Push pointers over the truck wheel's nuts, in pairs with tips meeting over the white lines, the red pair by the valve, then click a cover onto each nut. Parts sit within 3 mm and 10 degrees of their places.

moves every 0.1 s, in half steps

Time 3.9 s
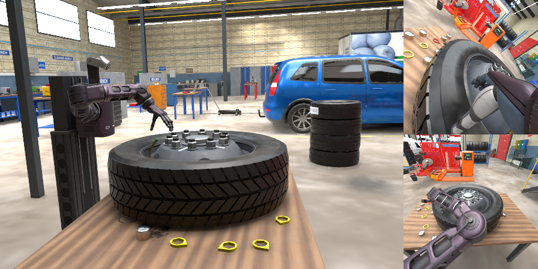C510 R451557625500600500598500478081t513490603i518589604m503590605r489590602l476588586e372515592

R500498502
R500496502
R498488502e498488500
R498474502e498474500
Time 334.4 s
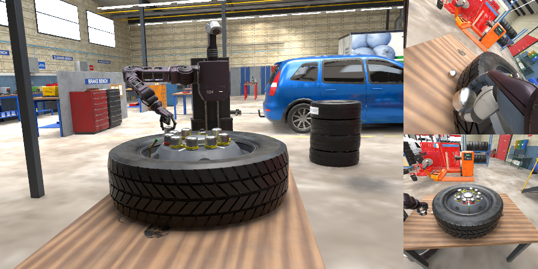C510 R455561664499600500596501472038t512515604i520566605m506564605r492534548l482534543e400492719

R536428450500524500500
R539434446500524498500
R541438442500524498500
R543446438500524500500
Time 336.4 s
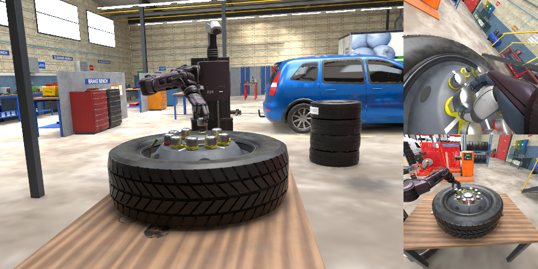C510 R498545598500600500554500416038t513514604i520566605m506563605r491536547l482535542e434508660

R504514496500502500500
hold
hold
R502500504
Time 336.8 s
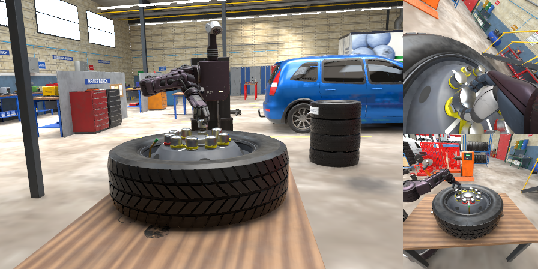C510 R498547598500600500554501416038t513514604i520566605m506563605r491536547l482535542e435509660

hold
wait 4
R500498504
hold
hold
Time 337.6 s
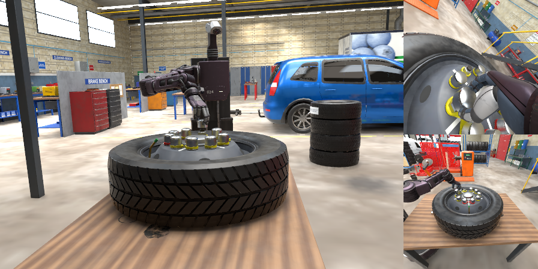C510 R498547598500600500554500416038t513514604i520566605m506563605r491536547l482535542e434509660

hold
R498506500t500515497i499491499m500493498
R496514500t501525494i498486498m499488497l500500501
R496520500t502532490i498482496m499485495
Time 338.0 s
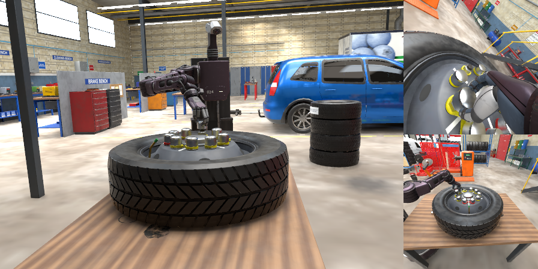C510 R498549598500600500554501416036t512515604i520565605m505562605r491536547l482535543e434510661

R500520502t503528492i498484497m499488496
R502520502t503523494i499486498m500490497
R502520502
R502522502l500500499
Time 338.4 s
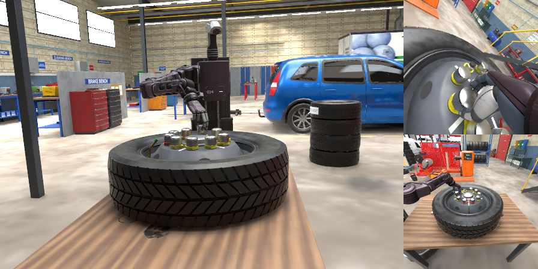C510 R497553598500600500554500416036t513515604i520565606m505562605r491536547l481535543e434512661

R502522502t502524494
R502522502
R502520504e498502502
R502524504t502525493i499485497m500489497
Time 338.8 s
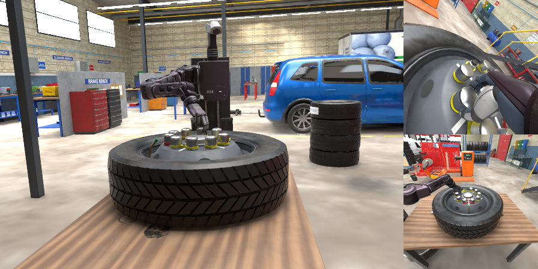C510 R498556598500600499554499416036t512515604i520565606m505562605r491536547l481535542e434513661

R500530502t502528491i499483496m500487496
Rt503531490i498482496m500486496
R500524504t504532489i498482496m500485495
R500514504
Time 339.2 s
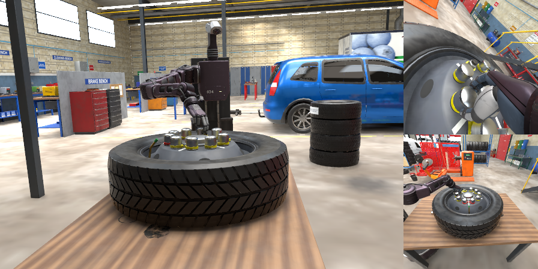C510 R498557597501600499554499416035t511516604i519565605m505562604r491536547l481535542e434513661

R500502504
R502494504
R502490504
R502488504
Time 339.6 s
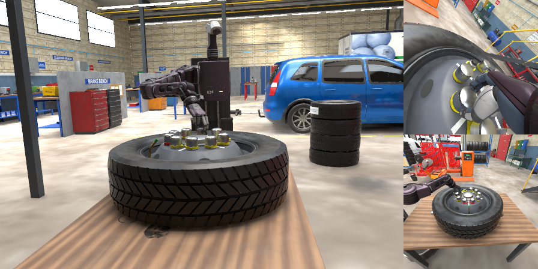C510 R497556597500600500554500416035t512516604i520565605m505562605r491536547l481535542e434512661

hold
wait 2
R502496504t502517497i499491499m500492498
R502500504t500499500i500499500m500499500
Rt500498500i500502500m500502500
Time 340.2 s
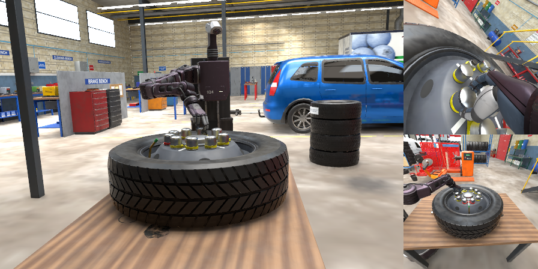C510 R497556597500600500554500416037t512515605i520566605m505563605r491536547l481535542e434512661

Rt500496500i500504500m500504500
Rt500490500i500509500m500509500r500500501l500500501
Rt501491500i500509500m500510500r500499504l500499502
Rt501495500i500503500m500505500r500499503l501498505
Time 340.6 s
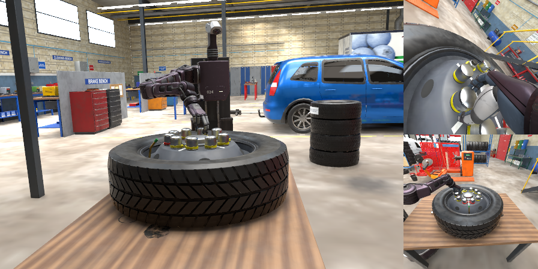C510 R497556598500600500554500416054t512506605i520575606m505572605r491535549l481534543e434512661

Rt501500500i500498500r500499505l501499503
Rr500500503
R502490504i500498500r500500503l500500501
R502476504
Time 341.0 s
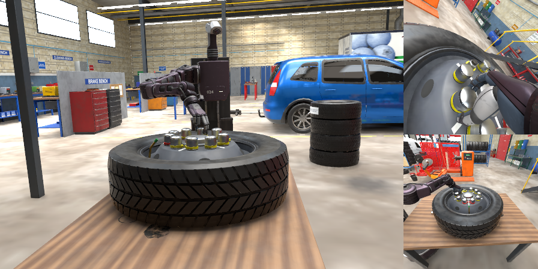C510 R497555598500600500554501416054t513506605i520573606m505573605r491535553l482533547e434512661

R504466516500496500500l500500501
R510466538502490498500r500500501l501500501
R517472564504482496500l501500501
R523482584506474496500l500500501
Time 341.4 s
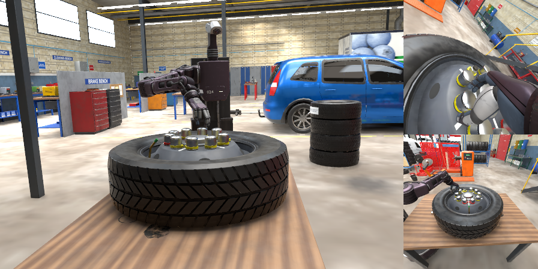C510 R499549604501600501559500419054t513506605i520572606m505573605r491535554l482533548e431510663

R525494596506470496500t500497500i500503500m500503500r500499501l500500501
R527500598506470496500l500500501
R525502598508470496500m500502500e476498520
R525504594508470496500l501500501e478496518
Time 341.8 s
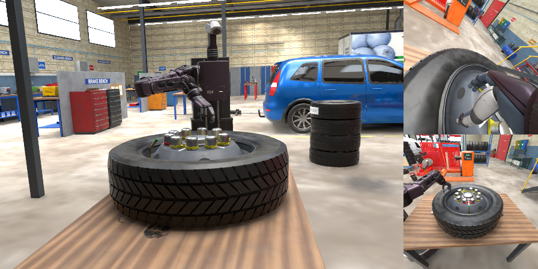C510 R504549624503600506574501433059t513504605i520575606m505575605r491534555l482533549e426510667

R521504590508470496500
R519504588508470496500
R515504584506468498500
R513504582506466498500
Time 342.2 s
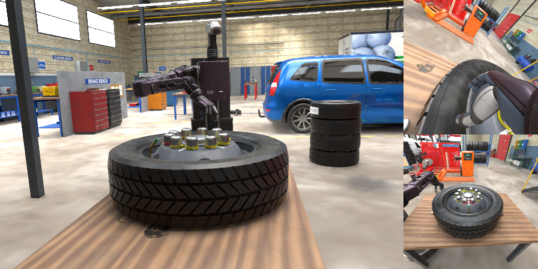C510 R507549639504599510585502448059t513503605i520575606m505575605r491534556l482533550e423510670

R507506580504464498500
R503506578504462496500
R499508576502462498500
R495510570500462498500
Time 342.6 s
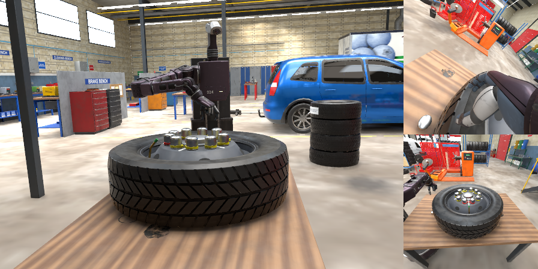C510 R507551657502599513597501474059t513503605i520575606m505575605r491534556l482533550e420511674

R493520562498464498500
R493534552494468498500
R494554542488474500500
R494572530480480500500
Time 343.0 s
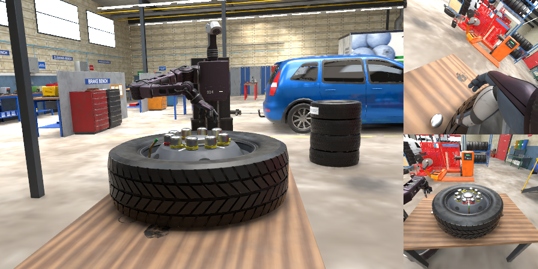C510 R506557667501600508600500497059t513503605i520575606m505575605r491534556l482533550e418514677

R494590518476486500500
R494602506472492500500
R496610498470496500500
R498612496472498500500
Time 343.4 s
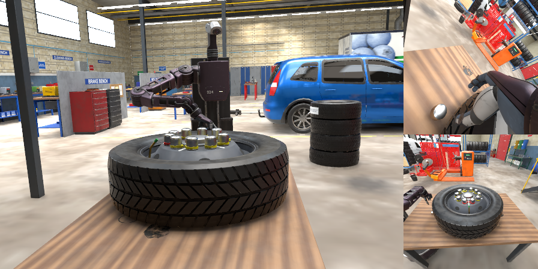C510 R504577669501600490600500504059t513503605i520575606m505575605r491534556l482533550e417523683

R500606496478498500500e508546524
R500590498484500500500e510538518
R500568498490500500500
R500550498494500500500
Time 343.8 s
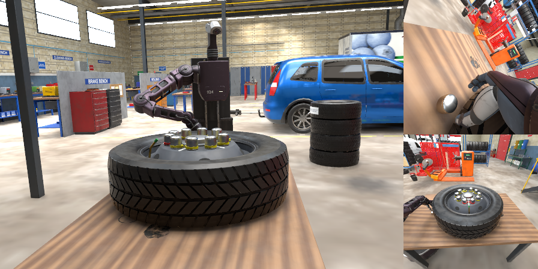C510 R504596668501598479600500505059t513503605i520575606m505575605r491534556l482533550e419531687

R502532498
R502518500
R500508500
hold
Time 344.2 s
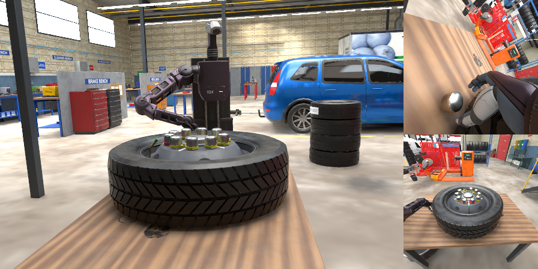C510 R504601667501597477600500505059t513503605i520575606m505575605r491534556l482533550e420534688

R502502502
hold
R502500500
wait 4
R502500500
hold
hold
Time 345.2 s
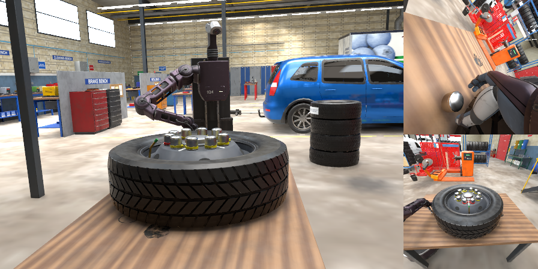C510 R504601667501597477600500505059t513503605i520575606m505575605r491534556l482533550e420534688

R500510500
R500522502
R500532502
R500532502
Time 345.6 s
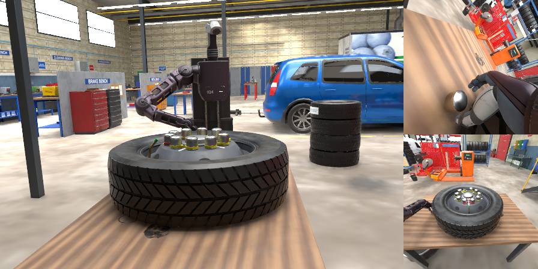C510 R503605667501597478600500505059t513503605i520575606m505575605r491534556l482533550e421535688

R500530500
R502524500t500506500i500495500m500494500
R502518500t500512500i500489500m500488500
R502510500i500489500m500488500
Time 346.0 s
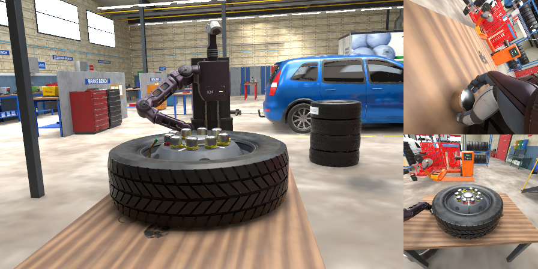C510 R503609667501597478600500505054t513506605i520572606m505572605r491534556l482533550e422537688

Rt500511500i500489500m500488500
Rt500499500i500498500m500495500
Rt500500499m500499499
Rt501506499i500497499m500499499r500500499l500500499
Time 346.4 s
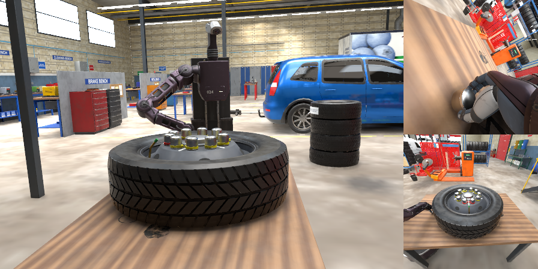C510 R503610667501597477600500505040t512511605i520565606m505562606r491534556l482533550e423538688

Rt501513498i499495499m500497499r500500497l500500498
Rt501513498i499494499m500496499
Rt501513498i499493499m500494498l501500498
R502494500i500492499r500500498l501500498
